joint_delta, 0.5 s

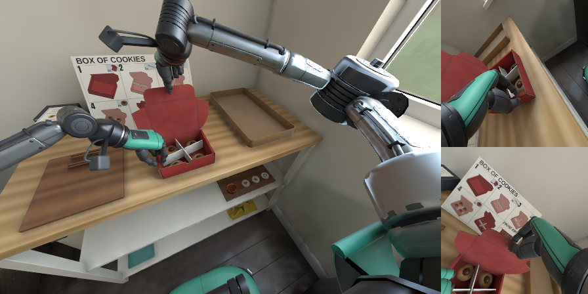R joints 103 32 -79 98 51 -78 63, 610 -40 237, 25 2 -97, 97 8 25, 0, tips 15 40 124, 17 52 126, 7 44 66, -9 40 58, -21 39 53. L joints 76 45 -71 106 86 -59 -25, 486 39 58, 10 0 -100, -19 98 -2, 0, tips 16 -38 124, 18 -56 126, 6 -44 67, -10 -40 59, -21 -40 54. Torso joints 229. Base. Camera 143 -29 433, 66 -27 -70, -34 -94 5

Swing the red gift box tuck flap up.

R445583419701122536712501t503522491i505477489m500501497r499502498l500501498 L512504487502506508502500t502478491i503522490m500499496r500499497l500499497 T498 B500500500
